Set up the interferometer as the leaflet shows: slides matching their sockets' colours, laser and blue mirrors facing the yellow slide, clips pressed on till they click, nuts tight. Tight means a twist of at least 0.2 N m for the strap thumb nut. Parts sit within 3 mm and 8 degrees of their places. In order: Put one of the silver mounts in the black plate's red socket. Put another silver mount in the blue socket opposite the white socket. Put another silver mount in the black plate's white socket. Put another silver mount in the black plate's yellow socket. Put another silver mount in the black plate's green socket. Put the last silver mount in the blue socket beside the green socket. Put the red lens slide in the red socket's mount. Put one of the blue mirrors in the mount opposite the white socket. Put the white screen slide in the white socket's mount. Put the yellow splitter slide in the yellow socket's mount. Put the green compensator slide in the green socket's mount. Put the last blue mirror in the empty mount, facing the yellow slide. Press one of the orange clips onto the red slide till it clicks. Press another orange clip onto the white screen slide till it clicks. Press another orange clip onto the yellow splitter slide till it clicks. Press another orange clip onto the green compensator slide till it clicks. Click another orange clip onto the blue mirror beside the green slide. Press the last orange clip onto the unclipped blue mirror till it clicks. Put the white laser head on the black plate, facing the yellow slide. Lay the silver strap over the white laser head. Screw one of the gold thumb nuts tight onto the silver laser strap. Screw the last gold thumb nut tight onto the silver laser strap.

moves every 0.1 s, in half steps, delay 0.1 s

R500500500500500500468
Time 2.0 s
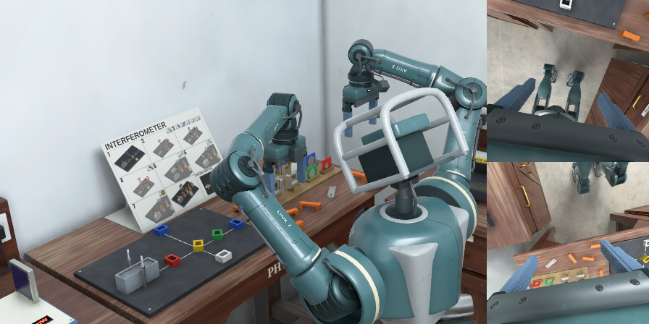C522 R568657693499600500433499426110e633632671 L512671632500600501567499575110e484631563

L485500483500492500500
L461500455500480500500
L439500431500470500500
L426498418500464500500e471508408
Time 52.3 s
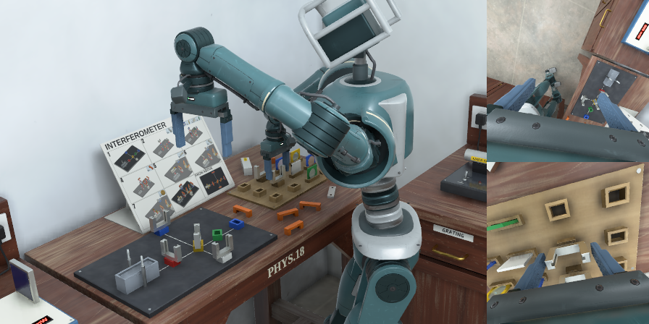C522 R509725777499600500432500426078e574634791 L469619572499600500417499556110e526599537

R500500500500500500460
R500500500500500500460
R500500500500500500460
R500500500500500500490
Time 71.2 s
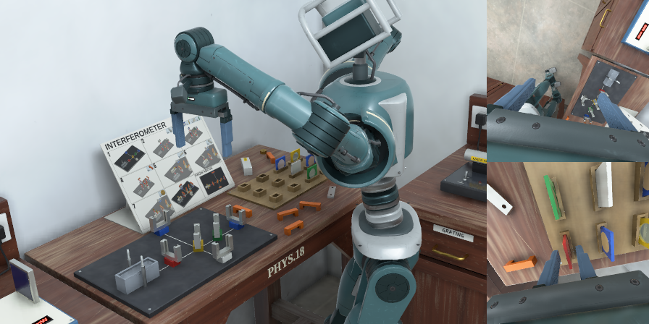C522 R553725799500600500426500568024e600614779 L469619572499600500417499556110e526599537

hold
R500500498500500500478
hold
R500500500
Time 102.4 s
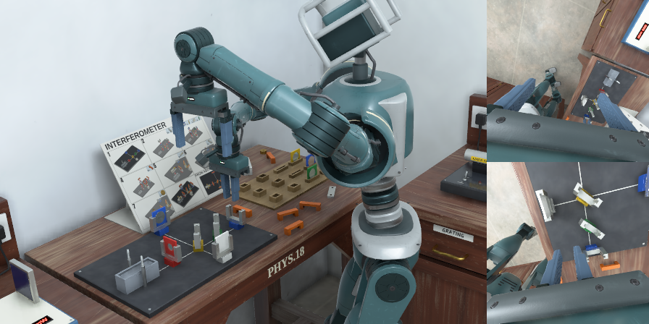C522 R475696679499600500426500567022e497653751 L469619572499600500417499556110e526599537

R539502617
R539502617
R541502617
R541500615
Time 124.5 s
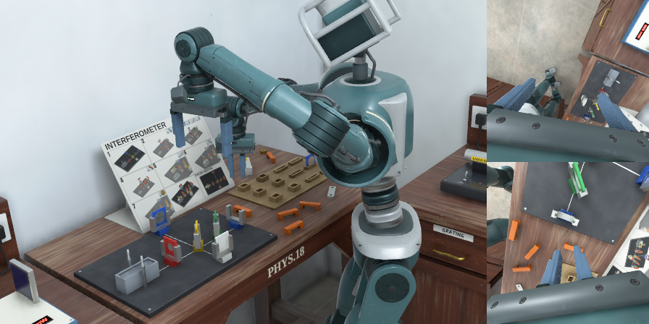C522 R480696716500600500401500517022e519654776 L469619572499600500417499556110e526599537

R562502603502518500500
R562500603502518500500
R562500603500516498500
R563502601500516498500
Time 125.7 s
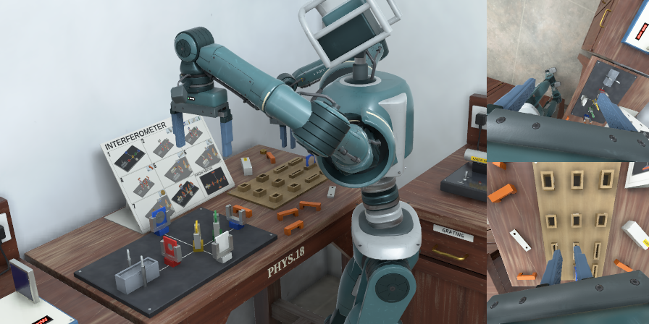C522 R522702782500600500415500552022e591622785 L469619572499600500417499556110e526599537

R557530599502518500500e531482482
R557534595500516500500e519492489
R550538582500514500500e506500496
R541542565502512500500e498504502
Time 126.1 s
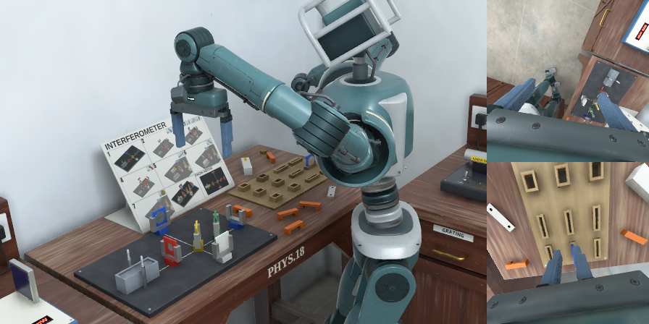C522 R535709802499600500422500563022e598619782 L469619572499600500417499556110e526599537

R527544544502510498500e491510507
R516538527500508498500
R507522513500504500500
hold
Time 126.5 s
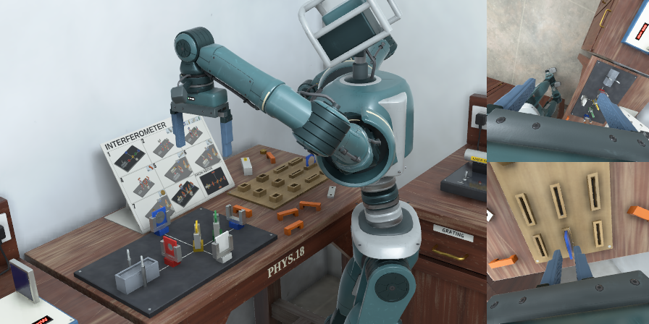C522 R540717811500600500427500568022e597620783 L469619572499600500417499556110e526598537

hold
hold
R500516500
R500532500
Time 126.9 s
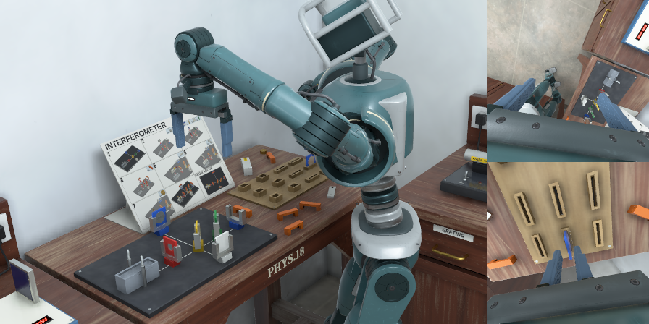C522 R540718811499600500427499568022e597621783 L469619572499600500417499556110e526598537

R498536502
R498528500
R500514500
hold
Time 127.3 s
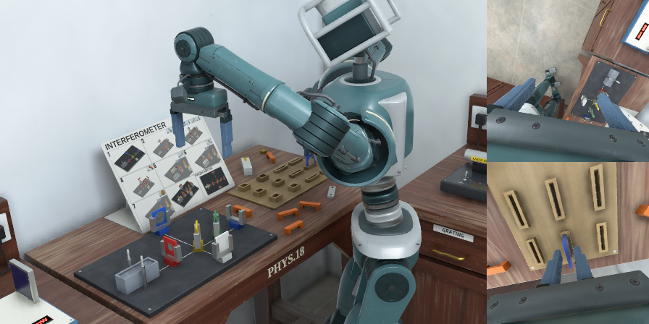C522 R540725811500600500427500568022e593622785 L468619572499600500417499556110e526598537

hold
R500500500
R500500500500500500478
hold
hold
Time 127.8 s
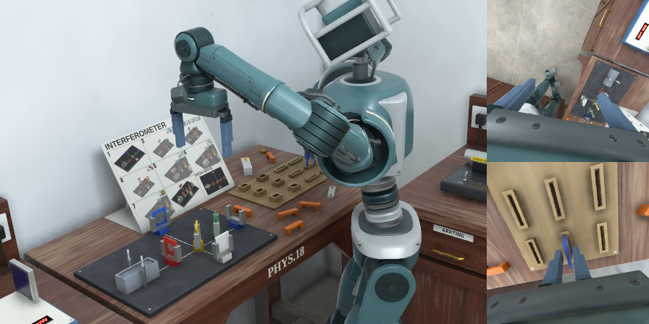C522 R540725811500600500427500568014e593623785 L469619572499600500417499556110e526598537

hold
hold
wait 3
R496466496500506500500
R493428489500514500500
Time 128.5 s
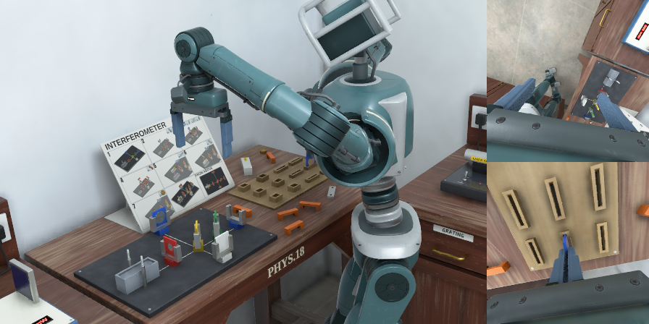C522 R540725811500600500427500568004e593623785 L469619572499600500417499556110e526598537

R484402475500524500500e538476477
R477396460500534500500
R465414437500538500500
R452442416498540500500
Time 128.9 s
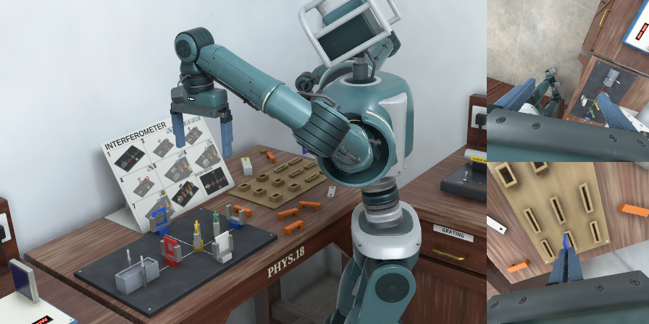C522 R537706806499600501439499579004e600618780 L469619572499600500417499556110e526599537

R443472399498540500500
R440492393498540500500e464520523
R438500391500540500500
R438500391500540500500
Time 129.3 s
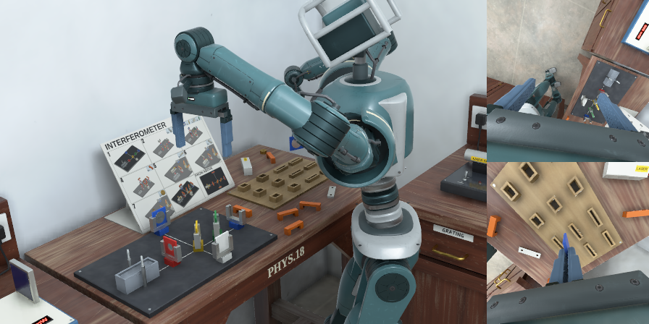C522 R525698786500600500465500594004e596618782 L469619572499600500417499556110e526599537

R440500389500540500500
R438500391498540502500
R438500393498540502500
R438502393500540500500
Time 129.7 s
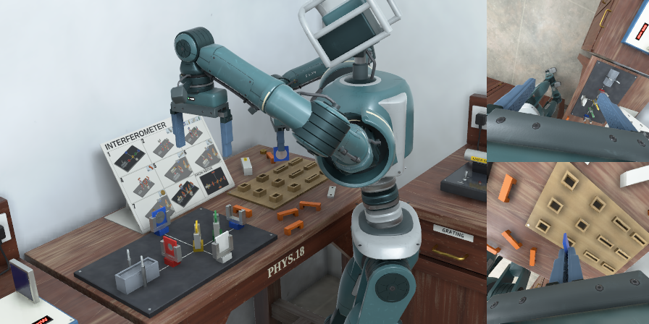C522 R511698762500600500494500600004e580628790 L469619572499600500417499556110e526599537

R440502391500540500500
R440500391500540500500e363578482
R438498391500540502500
R438500389498540502500
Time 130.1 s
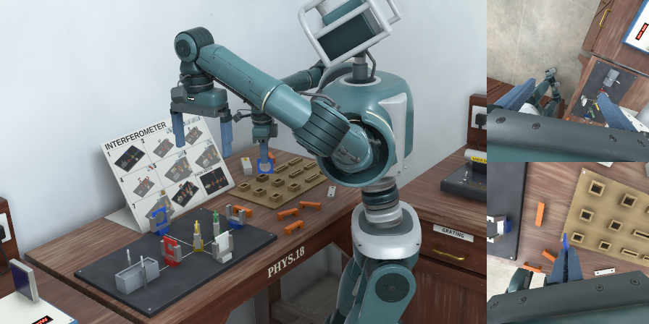C522 R498698739500600500523499597004e552646791 L469619572499600500417499556110e526599537

R440502389498540500500
R442504393500540500500
R447512404500536500500
R454520418500532502500
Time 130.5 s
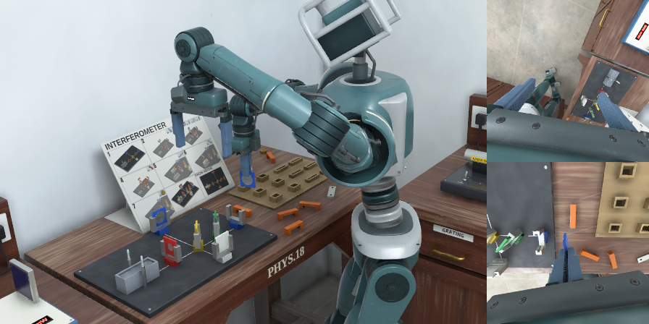C522 R484698716500600500551499586004e523658778 L468619572499600500417499556110e526599537

R466526439498524502500
R479528460498516502500
R490524479500510500500
R496516494500504500500
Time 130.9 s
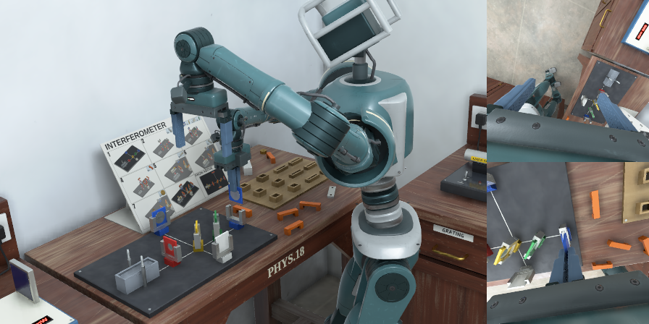C522 R476703702500600500566500575004e512664766 L468619572499600500417499556110e526599537

hold
hold
hold
hold
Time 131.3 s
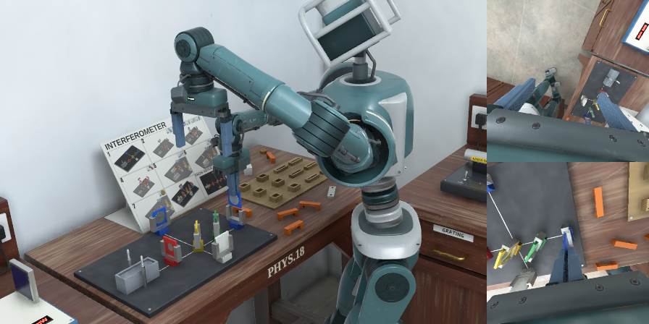C522 R475705701500600500567500574004e512665765 L469619572499600500417499556110e526599537

R500502500
R500506502
R500510502
R500510500
R500510500
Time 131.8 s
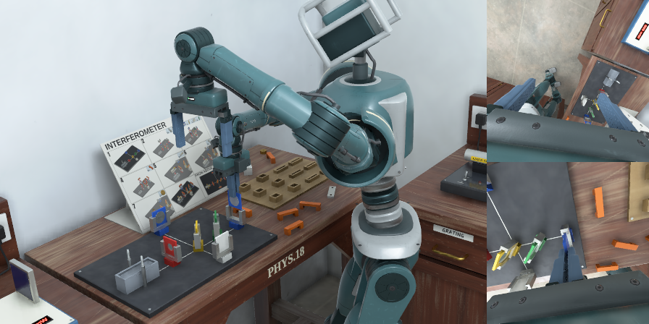C522 R475707701500600500567500574004e512665766 L469619572499600500417499556110e526599537

R500512500
R500512500
R500510500
R500510500
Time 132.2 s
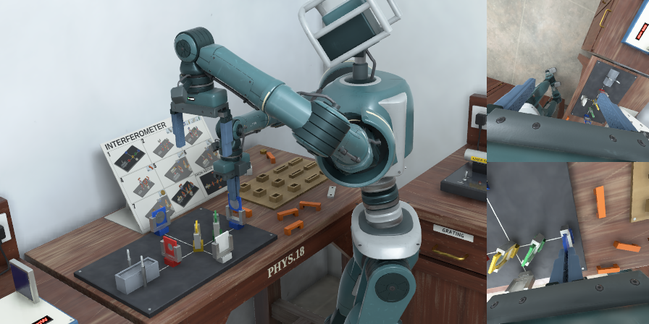C522 R475709701500600500567500574004e513666766 L469619572499600500417499556110e526599537

R500512500
R500512500
R500510500
R500510500
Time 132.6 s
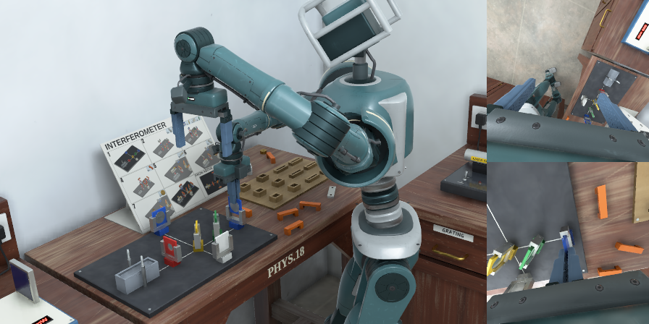C522 R475712701500600500567500574004e513667766 L469619572499600500417499556110e526599537

R500512500
R500512500
R500512500
R500510500
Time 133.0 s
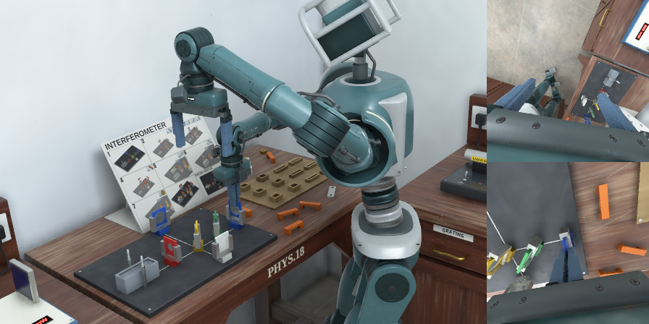C522 R475714701500600500567500574004e514668765 L469619572499600500417499556110e526599537

R500510500
R500508500
hold
hold
R502504500500500500518
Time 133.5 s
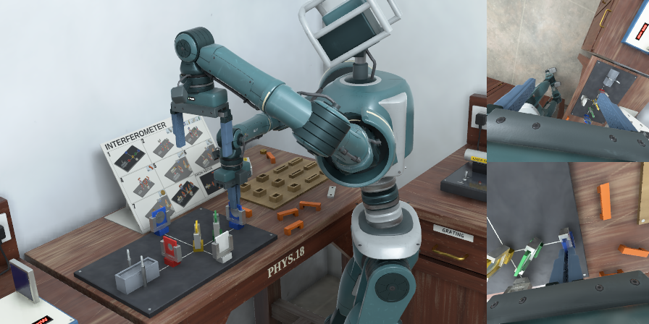C522 R475716701500600500567500574004e514669765 L469619572499600500417499556110e526599537

hold
R500502500
hold
hold
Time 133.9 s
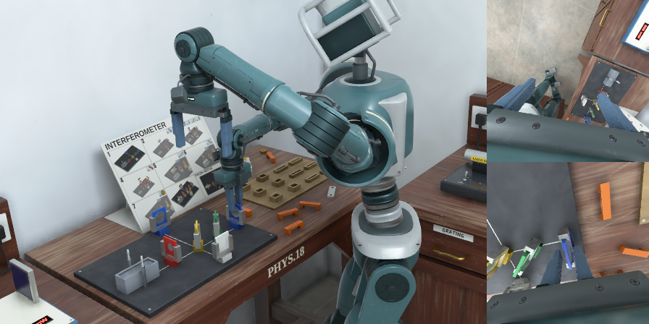C522 R475716701500600500567500574022e514669765 L469619572499600500417499556110e526599537

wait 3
R502464504500502500511e493480508
R503430512500504500500
R505414538500508500500
R511418567500512500500e528444550
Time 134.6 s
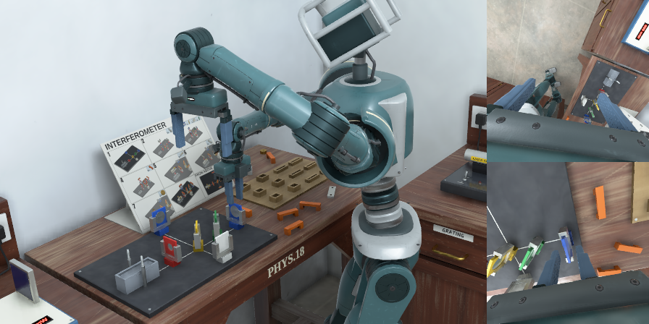C522 R476709703500600500569500573033e513665767 L468619572499600500417499556110e526599537

R519446594500514500500e557436570
R524478612500514500500
R525496622500512498500
R523500622500512498500
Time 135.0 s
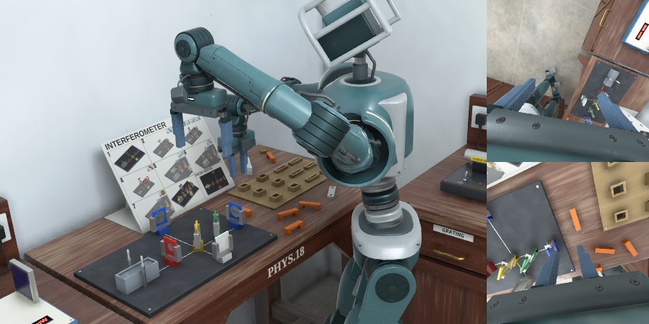C522 R480697721499600500575501566033e526654780 L469619572499600500417499556110e526599537

R523502620500514500500
R523502622502514500500
R525500622502512500500
R525502622500512500500
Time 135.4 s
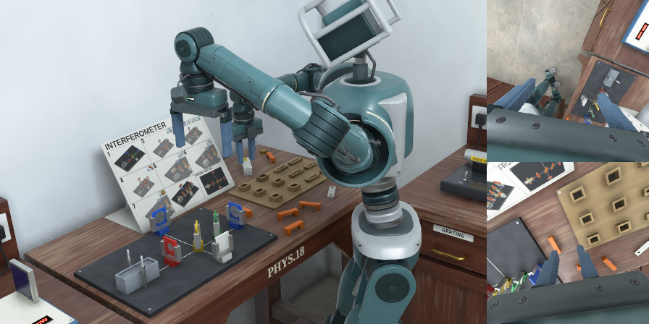C522 R486697748499600500581501558033e548646790 L469619572499600500417499556110e526599537

R523506622500514500500
R523510622502514500500
R523514620502512500500
R525520620500512500500
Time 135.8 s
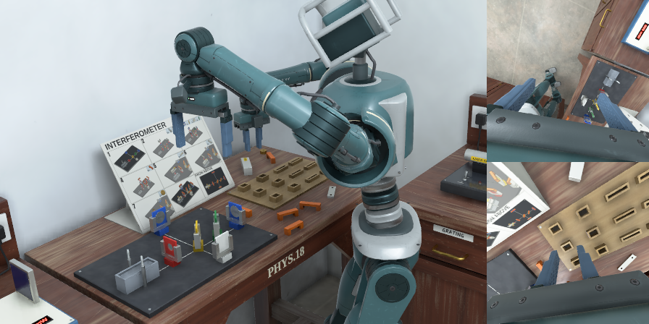C522 R491698774499600500587501550033e565638792 L469619572499600500417499556110e526599537

R523528620500514500500
R523534618502514500500
R524538614502512500500
R522544612502512500500
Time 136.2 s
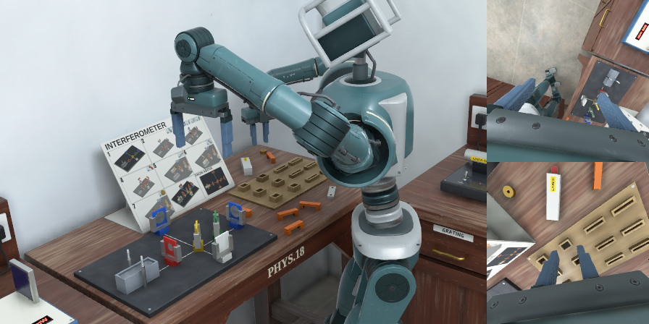C522 R496703797499600499591501542033e571634792 L469619572499600500417499556110e526599537

R522550610500514500500
R520554606500514500500
R517560590502512500500
R513562571502510500500
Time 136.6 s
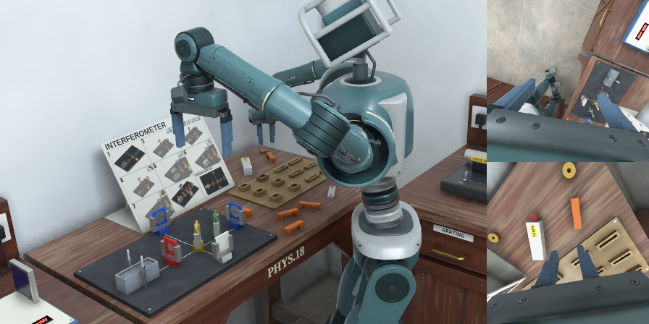C522 R503714824499600499595501532033e567638792 L469619572499600500417499556110e526599537

R508556549502508500500
R504546528
R501526510500502500500
R500508502
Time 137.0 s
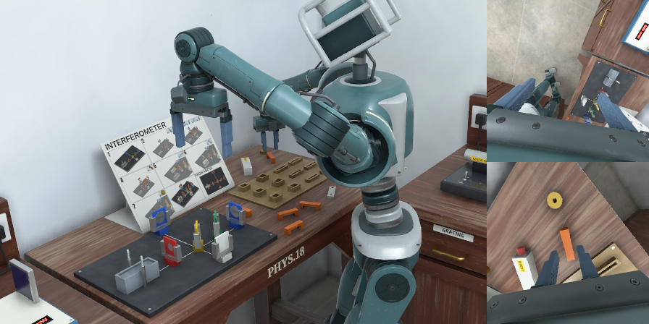C522 R505726836499600500597501526033e561644792 L469619572499600500417499556110e526599537

hold
hold
hold
hold
R498518498
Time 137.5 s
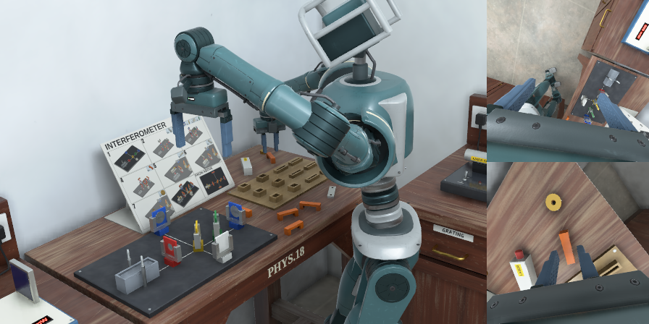C522 R505727836499600499597501526033e560645792 L469619572499600500417499556110e526599537

R498536498
R500538498500500498500
R500528500
R500516500
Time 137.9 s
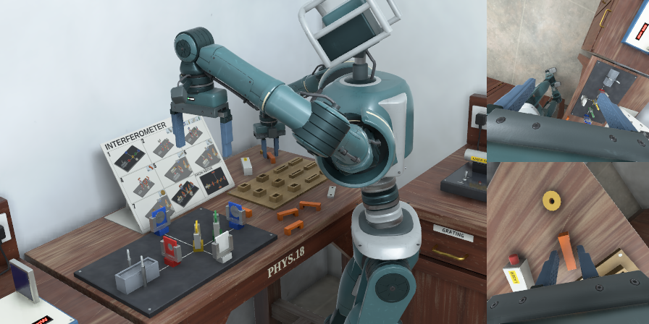C522 R505732836499600499597501526033e558648791 L468619572499600500417499556110e526599537

hold
hold
hold
R500500500502500500467
hold
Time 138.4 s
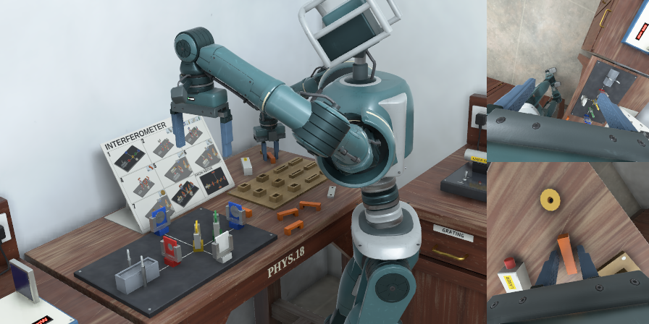C522 R505735836499600500597501526033e557649791 L469619572499600500417499556110e526599537

hold
hold
hold
hold
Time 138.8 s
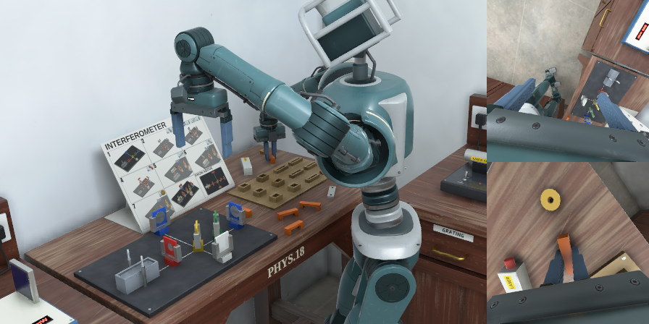C522 R505735836499600500597501526015e557649791 L469619572499600500417499556110e526599537

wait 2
R500478500
R500456500
R500440502
R500438500
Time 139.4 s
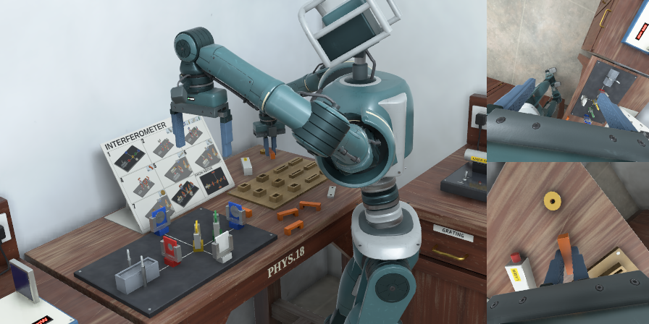C522 R505728836499600501597501526015e559646791 L469619572499600500417499556110e526599537

R500458500
hold
hold
hold
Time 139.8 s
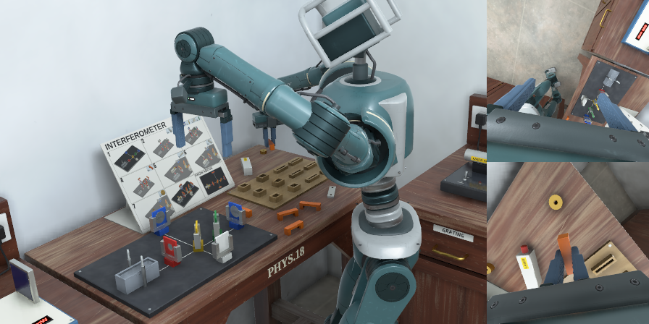C522 R505721836499600500597501526015e562643792 L469619572499600500417499556110e526599537

hold
B499503500
B498509500
B496515500
R500496498500500500500 B495520500
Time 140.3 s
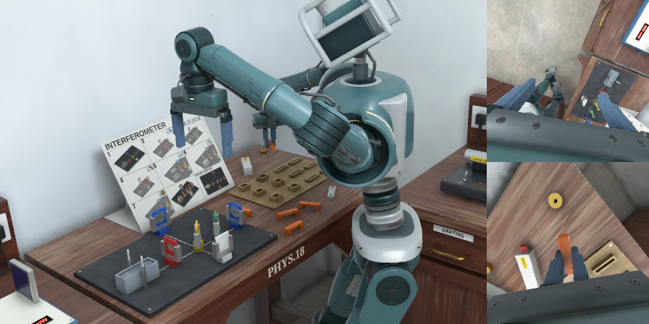C522 R505722835499600500597501526015e562643790 L469619571499600500417500556110e526599536

B493525500
B492530500
B492533500
B492534500
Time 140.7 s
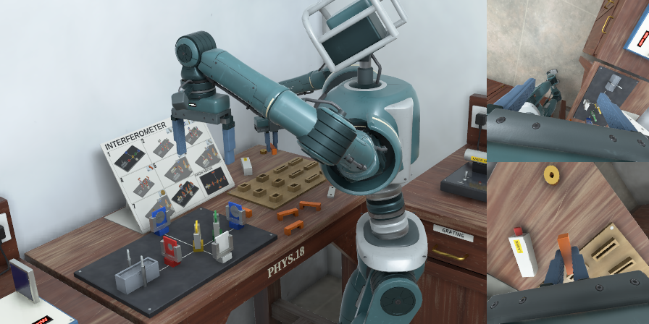C522 R507721824499600500597501526015e563643779 L470619560499600500417500556110e527599525

B491535501
B491535501
B491534500
B492531500
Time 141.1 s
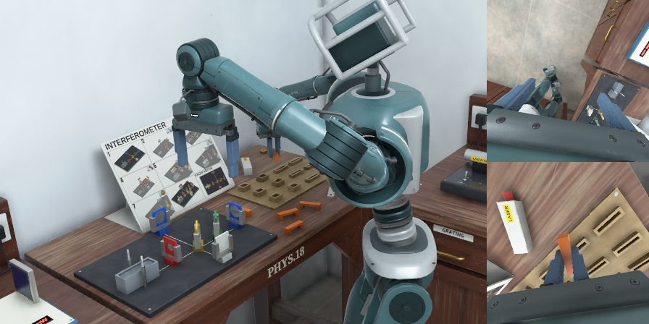C522 R508721810499600500597501526015e565643764 L472619546499600500417499556110e530599509

B493528500
B494523500
B495518500
B497513500
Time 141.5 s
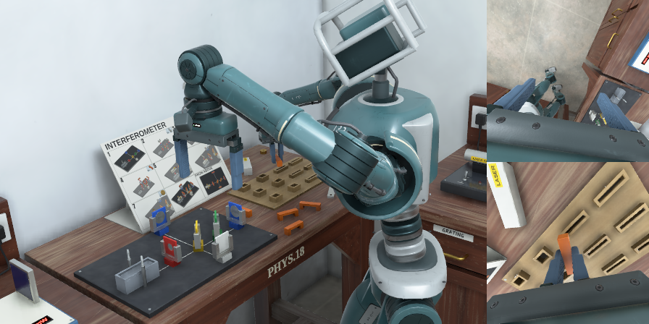C522 R510721795499600500597501526015e567643751 L474619531499600500417499556110e531599497

B498507500
hold
hold
hold
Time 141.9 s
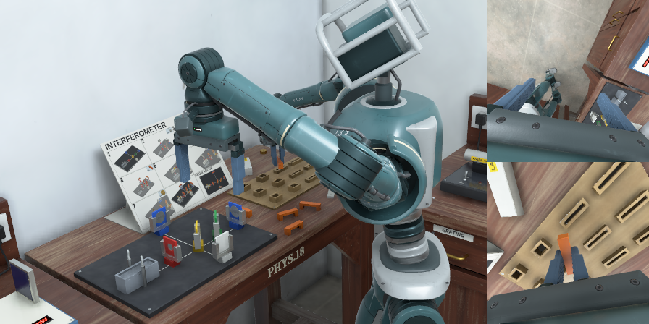C522 R511721791499600500597501526015e568643747 L475619527499600500417499556110e532599493

hold
hold
hold
hold
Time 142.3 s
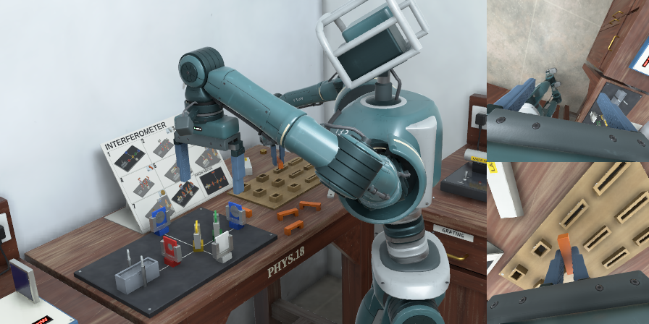C522 R511721792499600500597501526015e568643748 L475619528499600500417499556110e532599493

R488476477500496500500
R472452448500492500500
R458444423500490500500
R449454404500488500500
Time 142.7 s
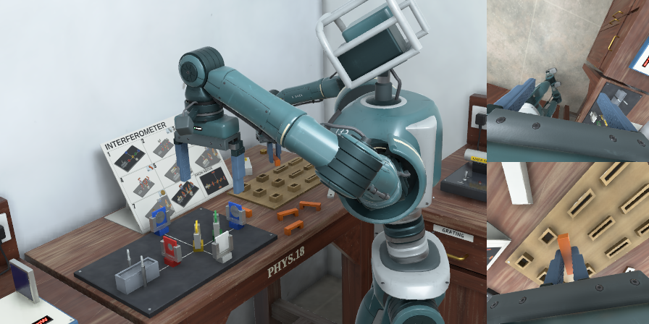C522 R507715784499600501596501529015e570641748 L475619528499600500417499556110e532599493

R444464393500488500500
R440472391498488500500
R440478389498488500500
R438482387498488500500
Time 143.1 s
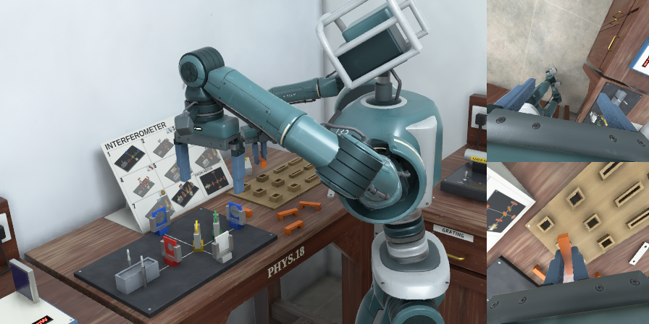C522 R494707762499600500592500538015e568641748 L475619528499600500417499556110e532599493

R438484387500486500500
R438486387500486500500
R440488387500488500500
R440492389498488500500e427524478
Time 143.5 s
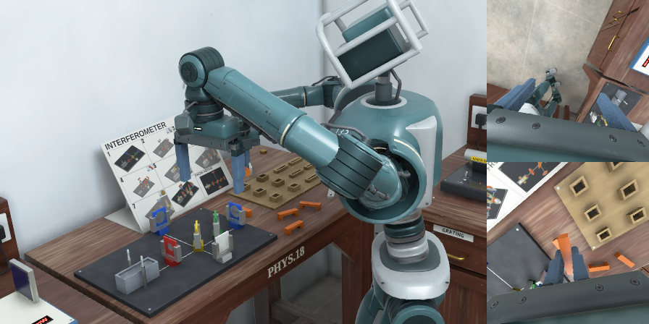C522 R480703737500600501588500547015e557647746 L475619528499600500417499556110e532599493

R438494389498488500500
R438496387500488500500
R440498387500486502500
R440500387500486502500
